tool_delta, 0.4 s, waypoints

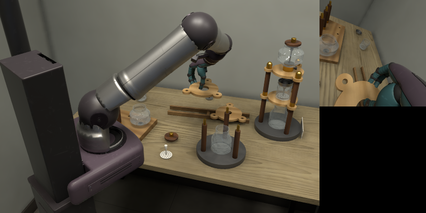R 138 634 1211, 1 100 0, -55 0 83, 30, tips 15 24 124, 24 70 125, 6 68 125, -10 42 56, -22 42 51. Base. Camera 848, -2 52 85, 100 3 0

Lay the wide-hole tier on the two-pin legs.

R529373464500501505485t503531490i498485496m500485494r500500500l500500500
